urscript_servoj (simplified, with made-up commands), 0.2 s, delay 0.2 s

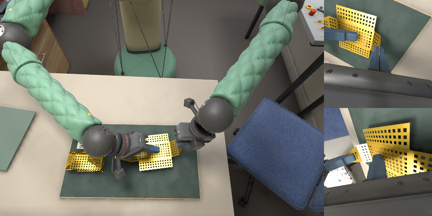R joints 71 31 -76 73 -65 58 -152, 949 -35 42, 2 77 -64, -1 -64 -77, 0. L joints 85 27 -90 73 99 -73 43, 951 51 74, 0 -32 -95, 1 95 -32, 0. Torso joints 566. Camera 1158 -60 723, -47 9 -88, 14 99 3
right: servoj([1.2416, 0.5381, -1.3263, 1.2727, -1.1308, 1.0164, -2.6475])
right: rq_move(255)
left: servoj([1.4853, 0.4655, -1.5651, 1.2707, 1.7346, -1.2773, 0.7505])
left: rq_move(255)
set_torso([0.566])

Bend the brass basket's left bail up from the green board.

right: servoj([1.2427, 0.5374, -1.3318, 1.2714, -1.1308, 1.0158, -2.6474])
left: servoj([1.5700, 0.3724, -1.6882, 1.2359, 1.6259, -1.4170, 0.8443])
